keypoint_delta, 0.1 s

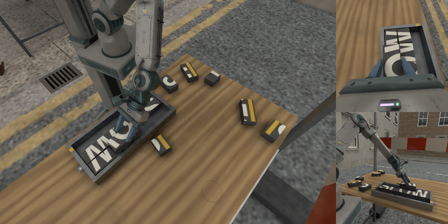R -180 600 308, -45 76 -47, -72 0 69, 53. Base. Camera 698, -2 83 56, 100 2 0

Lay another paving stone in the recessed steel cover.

R500521501491499508509499491 B500500500
